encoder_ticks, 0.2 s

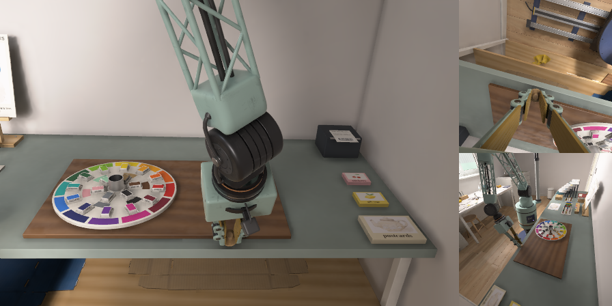R joints 43 36 124 64 33 -149, 610 -318 38, 38 31 -87, -73 68 -7, 22. Torso joints 51. Base. Camera 68 -699 566, 72 53 -45, 61 -79 5
2538,2454,3461,2771,2419,351,22,51,0,0,2048

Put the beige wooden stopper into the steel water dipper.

2538,2454,3461,2771,2419,351,9,51,0,0,2048
